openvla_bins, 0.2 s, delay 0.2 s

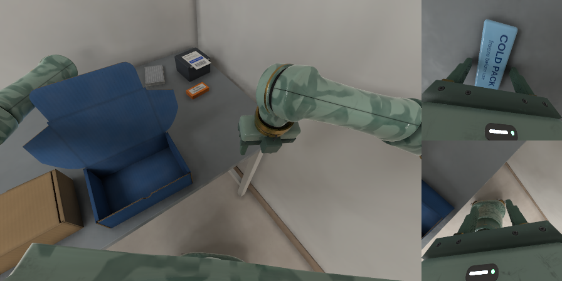R 116 21 465, 0 45 89, 100 -6 3, 60. L -443 -96 700, -9 48 87, 77 -52 36, 84. Base. Camera 545, 0 -56 -83

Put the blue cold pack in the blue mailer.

128 128 128 128 128 128 139 128 128 128 130 128 128 148 128 128 128
